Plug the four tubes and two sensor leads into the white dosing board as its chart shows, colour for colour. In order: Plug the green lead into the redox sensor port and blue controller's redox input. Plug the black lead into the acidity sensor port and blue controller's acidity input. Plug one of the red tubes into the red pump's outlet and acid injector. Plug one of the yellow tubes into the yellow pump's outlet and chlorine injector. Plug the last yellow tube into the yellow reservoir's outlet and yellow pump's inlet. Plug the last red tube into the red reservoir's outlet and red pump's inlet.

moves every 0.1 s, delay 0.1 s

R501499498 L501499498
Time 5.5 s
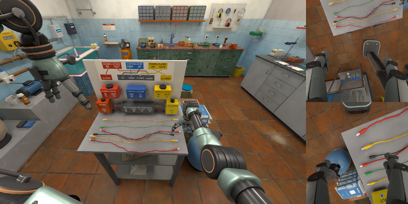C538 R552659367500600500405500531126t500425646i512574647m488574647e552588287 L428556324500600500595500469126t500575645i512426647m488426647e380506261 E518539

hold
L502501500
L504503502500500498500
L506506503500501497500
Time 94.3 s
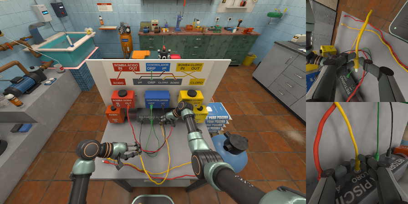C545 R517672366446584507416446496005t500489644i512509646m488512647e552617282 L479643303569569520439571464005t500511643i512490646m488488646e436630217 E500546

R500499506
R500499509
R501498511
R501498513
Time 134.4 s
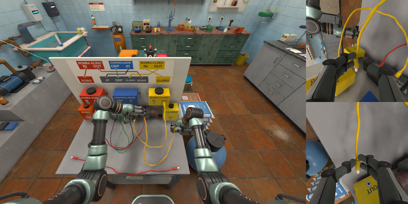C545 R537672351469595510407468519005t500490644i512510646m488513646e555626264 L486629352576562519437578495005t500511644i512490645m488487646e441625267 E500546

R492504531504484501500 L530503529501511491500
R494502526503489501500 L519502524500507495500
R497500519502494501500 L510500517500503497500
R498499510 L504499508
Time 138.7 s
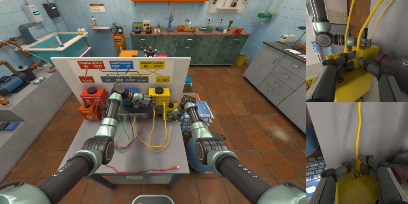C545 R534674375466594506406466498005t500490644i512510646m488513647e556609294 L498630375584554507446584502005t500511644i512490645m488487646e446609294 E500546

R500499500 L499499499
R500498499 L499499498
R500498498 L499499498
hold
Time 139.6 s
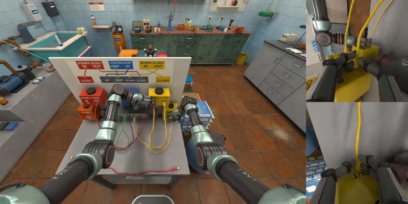C545 R534674372466594508406466498005t500490644i512510646m488513647e556612287 L498630372584554508446584502005t500511644i512490645m488487646e446611288 E500546

Rt500495500i500505499m500502498 Lt500504500i500495500m500498499
Rt500489502i500510500m500507500 Lt500511502i500490501m500493500
Rt500488502i500511501m500507500 Lt500512503i500489502m500493501
Rt500490502i500508501m500506501 Lt500510502i500492501m500493501
Rt500496501i500503501m500503501 Lt500503501i500497501m500497501
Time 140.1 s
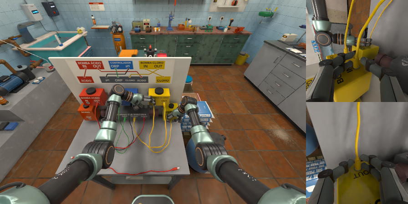C545 R534674372466594508406466498016t500484644i512516646m488517646e556612287 L498630372584554508446584502016t500517644i512484646m488483646e446611288 E500546

Rt500500501m500501500
Rt500501500 Lt500499500m500501500
R500499499m500499500 Li500501500
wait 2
R502495498 L496496497
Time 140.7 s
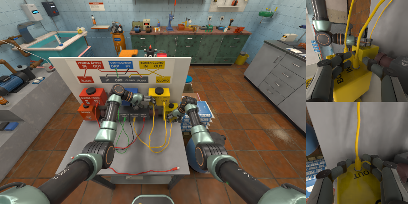C545 R534674372466594508406466498026t500478646i512521647m488521647e556612287 L498630372584554508446584502026t500522646i512479647m488479647e446611288 E500546

R504489496 L488492494
R507484491500502500500 L481491486500498502500
R509484483500504499500 L477493473500496504500
R511488473501508498500 L479499460499494506500
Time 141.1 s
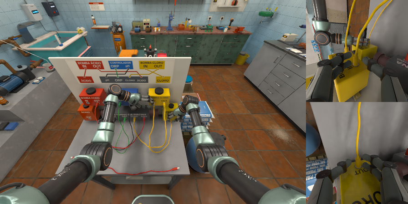C545 R536670370466594508406466499025t500478646i512521647m488520647e556614285 L493628369583555509445583501026t500522646i512479647m488479647e443613286 E500546

R513493463501511497500 L482505450498491508500
R513498456501514497500 L485509446498490509500
R513502455500515496500 L486511447498490509500
R512505457500515496500 L486513449496489509500
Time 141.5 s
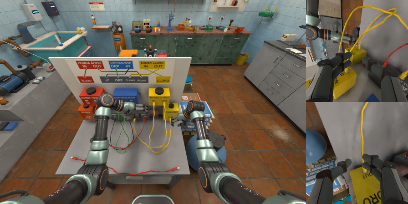C545 R541667359471595514405469510025t500478646i512521647m488520647e558624269 L486629354576563516437578493026t500522646i512479647m488479647e442625267 E500546

R511506458500515496500 L485515449495489509500
R511506458499515496500 L483515450495489509500
R512506457499515496500 L480516450494488510500
R512506459499515497500 L477517453493487510500
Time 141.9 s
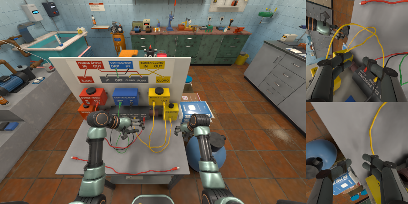C545 R546669339481596520409475534025t500478646i512521647m488520647e557630250 L478636330562574525429567477026t500522646i512479647m488479647e444631245 E500546

R512506460499515497500 L472518457492487510500
R512505462499515496500 L467518464492487509500
R512505463498515496500 L462518471491486509500
R511504466497515497500 L460518478491485508500
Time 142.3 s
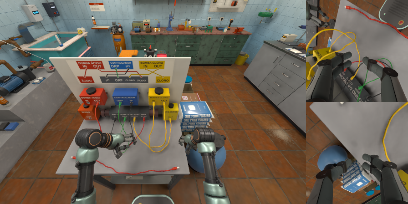C545 R552672323491597522418480553025t500478646i512521647m488520647e556632232 L466644312545585527427553456026t500522646i512479647m488479647e438631226 E500546

R512504468497515497500 L459517484492485508500
R514503469497515497500 L458516487492485508500
R516502472497515497500 L460515490492485508500
R516500475497515498500 L462515493492484508500
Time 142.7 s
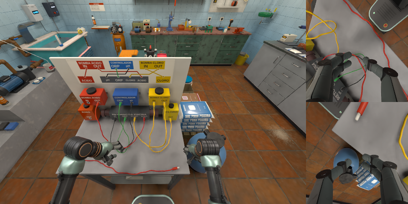C545 R558674309499598519431486571025t500478646i512521647m488520647e558630220 L449652305529592524434538435026t500522646i512479647m488479647e416626218 E500546

R517499478496516498500 L463515496492483508500
R517498481496515499500 L466515499493484508500
R518497483496515499500 L467515501493484508500
R518496485495515500500 L469515502493484507500
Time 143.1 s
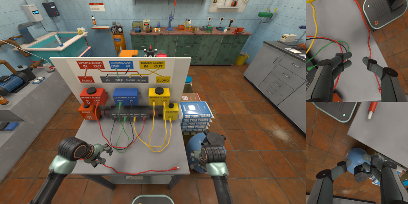C545 R565674300506599514449491585025t500478646i512521647m488520647e564628213 L432659303513597518448523417026t500522646i512479647m488479647e401620219 E500546

R519495487495515500500 L469516503492484507500
R518495489496514501500 L470517504492484507500
R516496490496513501500 L472516506493485507500
R513496492497511501500 L476515505493487506500
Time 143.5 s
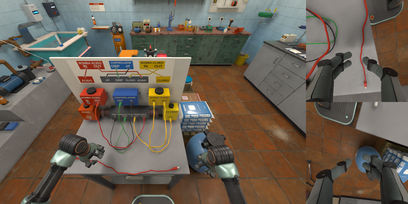C545 R571672294508599507466497594025t500478646i512521647m488520647e578626213 L420665304502599510465510407026t500522646i512479647m488479647e399619223 E500546

R509497495498507501500 L484510504495491504500
R505498496499504501500 L490505502497495502500
R502499498499502500500 L496501500
hold
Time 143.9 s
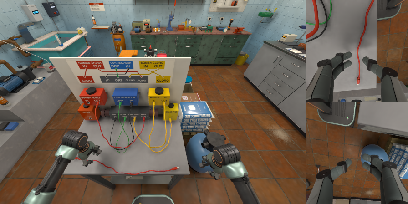C545 R576671291507600502479500598025t500478646i512521647m488520647e588623213 L411671306494600501481499402026t500522646i512479647m488479647e400621228 E500546

hold
R500499499
B501503500
B502514500
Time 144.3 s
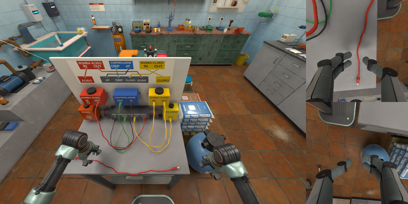C545 R576671292507600501480501598025t500478646i512521647m488520647e587623214 L411671306494600500481499402026t500522646i512479647m488479647e400621228 E500546

B504530500
B505545500
B507555500
B507558500
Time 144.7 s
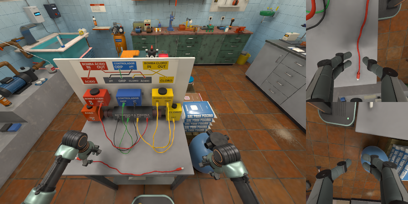C545 R575672292507600501480500598025t500478646i512521647m488520647e583623214 L409670306493600501481499402026t500522646i512479647m488479647e396621228 E500546

B507556500
B506548500
B505536500
B503520500
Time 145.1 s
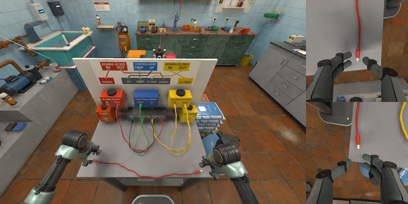C545 R577670291508600501480501598025t500478646i512521647m488520647e587623214 L412672306494600500481499402026t500522646i512479647m488479647e400621228 E500546

hold
hold
hold
hold
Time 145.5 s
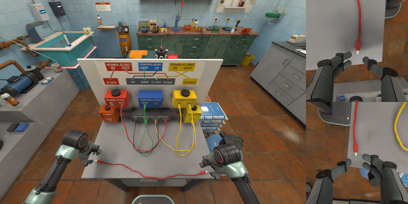C545 R577671291508600501480501598025t500478646i512521647m488520647e589623213 L411671306494600501481499402026t500522646i512479647m488479647e401621228 E500546

L497501499
hold
hold
hold
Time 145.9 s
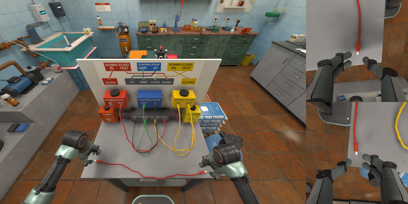C545 R576671291507600501480501598025t500478646i512521647m488520647e588623214 L411671306494600500481499402026t500522646i512479647m488479647e400621228 E500546

hold
hold
R494506497 L506506497500501500500
R487512494 L512513495501502500500
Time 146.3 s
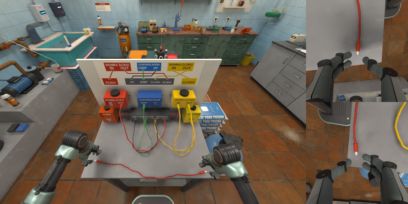C545 R576671291507600501480501598025t500478646i512521647m488520647e587623214 L410671306494600500481499402026t500522646i512479647m488479647e400621228 E500546

R484517493 L514517494
R487518494501499500500 L512517495501501501500
R492518496 L508517497500501501500
R497517498 L504517499500501500500
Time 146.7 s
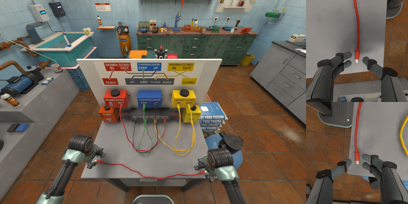C545 R571677290507600501480500598025t500478646i512521647m488520647e575626210 L416678304493600501479500402026t500522646i512479647m488479647e410625225 E500546

R500515499 L501515499
R500513499 L500513499
R500508499 L500508499
hold
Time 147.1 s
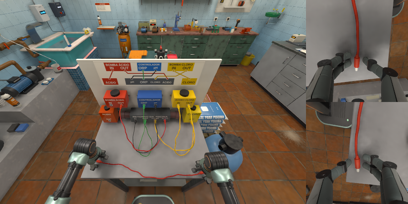C545 R570684289507600502479500598025t500478646i512521647m488520647e571626209 L416684304493600501478500402026t500522646i512479647m488479647e413626224 E500546

hold
R500503499499500500500 Li500499501
hold
hold
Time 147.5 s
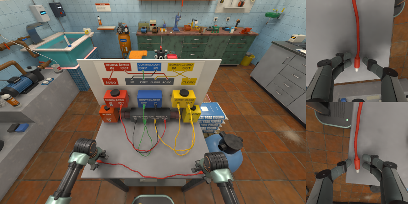C545 R570684290507600502479499598025t500478645i512520646m488520647e571626209 L416684305493600502478501402025t500522646i512480646m488479647e413627225 E500546

Rt500505500i500496501m500495500 Lt500495500i500504501m500505500
hold
Rm500495500 Lt500495500m500505500
Rt500506500i500495500m500494500 L500503498t500495500i500505500m500506500
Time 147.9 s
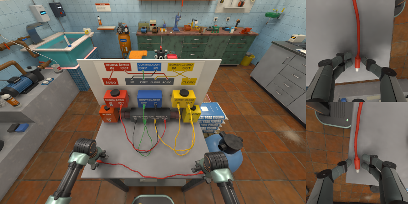C545 R570684290507600502479499598020t500480646i512519647m488517647e572626210 L417684305494600502478501402019t500518646i512482647m488483647e413627225 E500546

Rt500506500i500495500m500495500 Lt500495500i500505500m500506500
Ri500495500m500494500 Lt500495500i500505500m500506500
Rt500506500i500495500m500497500 Lt500499500i500505500m500501500
R500503499t500500499i500495500m500499499 Li500505500
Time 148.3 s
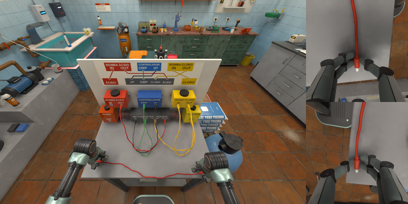C545 R570684290507600502479499598011t500485646i512514646m488513647e572626210 L416684305493600502478501402010t500514646i512486646m488487648e413627225 E500546

Ri500495500 Lt500501500i500505500
Ri500498500 Lm500501499
Rt500515494i500493497m500489496 Lt500493497i500503498m500507497
Rt500528486i500485493m500480491 Lt500479491i500513494m500517493
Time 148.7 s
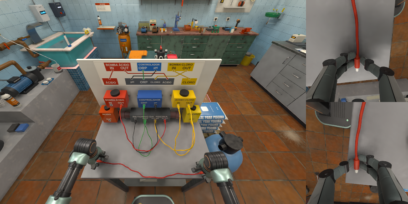C545 R570684290507600502479499598010t500484645i512511646m488512647e571626209 L417684305493600502478500402010t500515646i512489646m488487647e413627224 E500546

Rt500535479i500476487m500472485 Lt500469481i500522488m500526487
Lt500467479i500524487m500527485
Lm500527486
Lt500470481
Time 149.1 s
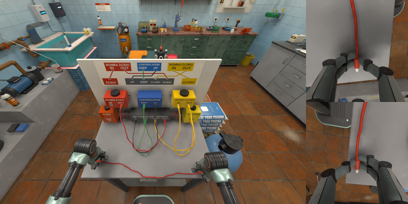C545 R570684290507600502479499598005t500489644i512511645m488512646e571626209 L417685305493600502478500402005t500511644i512490645m488488646e414627225 E500546

hold
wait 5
R500499498 L500499498
R500494497 L500494497
R501486496 L500486497
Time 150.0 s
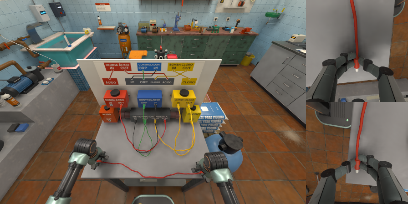C545 R570684289507600502479500598005t500489644i512511646m488512647e571626209 L417684304493600502478500402005t500511644i512490645m488488647e413626224 E500546

R501479495 L500479496
R500480495 L500480495
R500484496 L500484496
R500490498 L500490497
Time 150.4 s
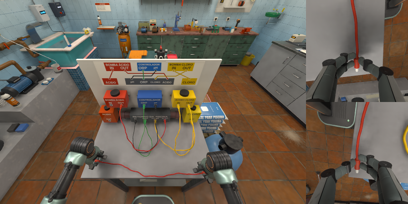C545 R570678288507600502479500598005t500489644i512511646m488512647e574625208 L416678303493600502478500402005t500511644i512490645m488488647e410625223 E500546

hold
hold
hold
hold
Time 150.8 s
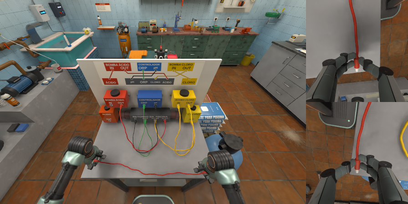C545 R570675287507600501479500598005t500489644i512511646m488512647e574625208 L416675302493600501478500402005t500511644i512490645m488488647e408624223 E500546

R501496499500500503500 L500496499
R501492498499500507500 L500492497
R502488495498500511500 L500486492
R503484492497500513500 L500483485
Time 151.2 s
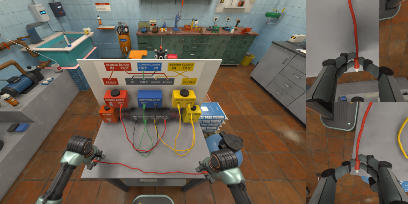C545 R570674287503600501479500598005t500489644i512511646m488512647e581624208 L417674302493600501479500402005t500511644i512490645m488488647e408624223 E500546

R503482487497500513500 L499482472
R502483482497500511500 L499483460
R500487480498500507500 L499487455
R498491481 L499492457
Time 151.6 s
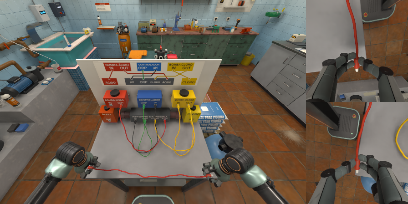C545 R571666281485599496479500598005t500489644i512511646m488512647e609609210 L416666289493600502478500402005t500511644i512490645m488488647e395615215 E500546

R498494486 L499495467
R499497491 L500497479
R500499497500500501500 L500499491
hold
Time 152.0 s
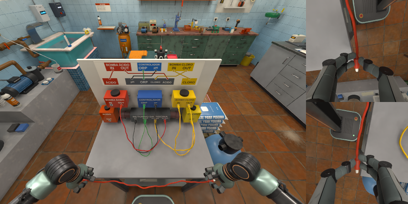C545 R570664276483599496479500598005t500489644i512511646m488512647e620597211 L416664277493600502478500402005t500511644i512490645m488488647e380597209 E500546

L500499500
hold
R500499499
B500502500
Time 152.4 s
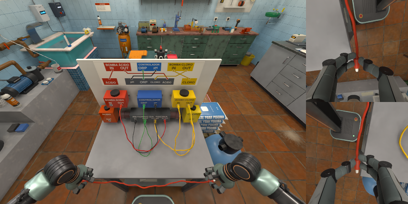C545 R570664276482598496479500598005t500489644i512511646m488512647e621596211 L416664276493600502478500402005t500511644i512490645m488488647e378595209 E500546

B499510499
B498520497
B497531495
B496541493
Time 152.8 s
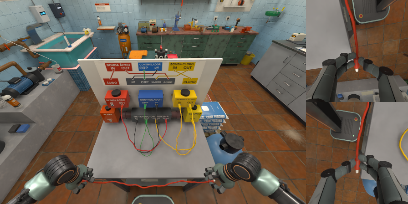C545 R569665276482598496479500598005t500489644i512511646m488512647e620595211 L415664276493600501478500402005t500511644i512490645m488488647e377595209 E500546

B495550492
B494558491
B494562490
B493565489
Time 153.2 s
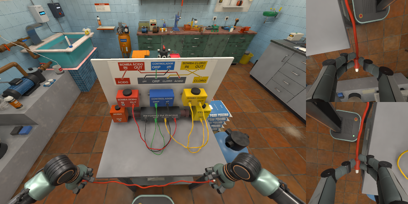C545 R570664276482598496479500598005t500489644i512511646m488512647e620596211 L415664276493600501478500402005t500511644i512490645m488488647e377595209 E500546

B493568489
B493569489
B494566489
B494563489
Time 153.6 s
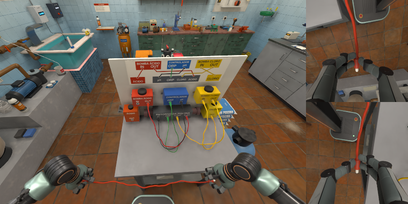C545 R570664276482598496479500598005t500489644i512511646m488512647e621596211 L416664277493600502478500402005t500511644i512490645m488488647e378595209 E500546

B495559490
B495552492
B495544493
B496537494
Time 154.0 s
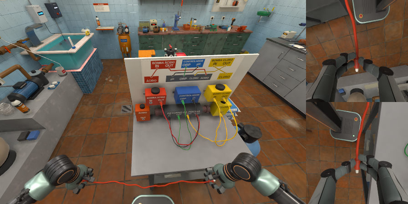C545 R571664276483598496479500598005t500489644i512511646m488512647e625596212 L416665276494600501478500402005t500511644i512490645m488488647e382595209 E500546

B497527495
B499515498
hold
hold
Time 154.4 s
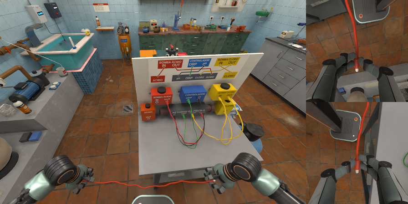C545 R571664276483598496479500598005t500489644i512511646m488512647e623595211 L417665277494600502478500402005t500511644i512490645m488488647e380595209 E500546

hold
hold
hold
hold
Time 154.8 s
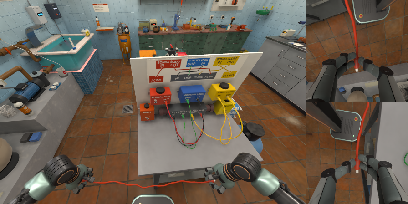C545 R570664276482598496479500598005t500489644i512511646m488512647e620596211 L416664276493600502478500402005t500511644i512490645m488488647e377595209 E500546

hold
hold
hold
R497497507502497500500 L505499506502503500500
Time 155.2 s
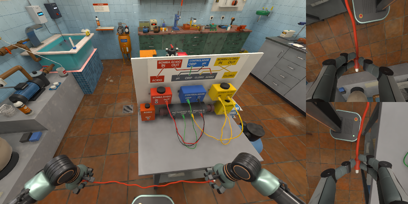C545 R570664276483598496479500598005t500489644i512511646m488512647e621596211 L416664276493600502478500402005t500511644i512490645m488488647e378595209 E500546

R491493515504494500500 L509499513503506499500
R485488524507490499500 L513499521505509498500
R481485531510487499500 L517500528507512497500
R478483536511486500500 L520500533508514497500
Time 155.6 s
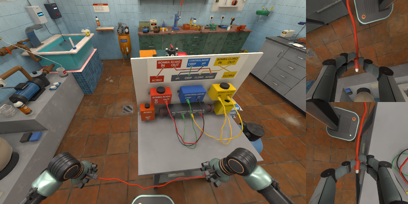C545 R566661284483599502469493595005t500489644i512511646m488512647e612606211 L420664284496600508469506405005t500511644i512490645m488488647e386604208 E500546

R479482537511486500500 L521499534508515497500
R479482537511485500500 L521499535508516496500
R478481537512485501500 L521499535508516495500
R478481535512486502500 L521499533508515495500
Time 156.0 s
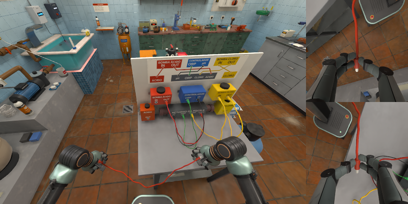C545 R556653300481597514449478583005t500489644i512511646m488512647e588624219 L429664298504598519449518416005t500511644i512490645m488488647e404619211 E500546

R478480535512485503500 L521499533507515494500
R479480534511485504500 L521499533507515494500
R479479535511486505500 L522498534507515494500
R479479535511486505500 L522498533506515493500
